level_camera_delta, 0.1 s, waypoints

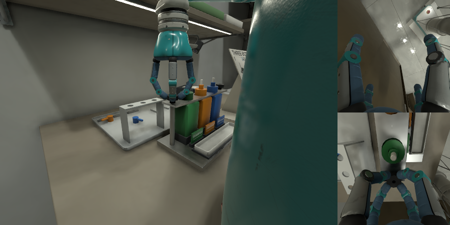R 9 73 313, 1 100 0, -3 0 -100, 21, tips 0 -17 122, 17 0 122, 0 18 122, -17 0 122. L -445 -56 -292, 0 100 0, 51 0 86, 126, tips 0 73 123, 73 0 123, 0 -73 123, -73 0 123. Base. Head -60 20. Camera 222, 0 35 94, 100 0 0

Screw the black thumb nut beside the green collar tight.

R500500499500501500505t500497500i503500501m500503500r497500500 L500501500500500500500 B499500500 E502500
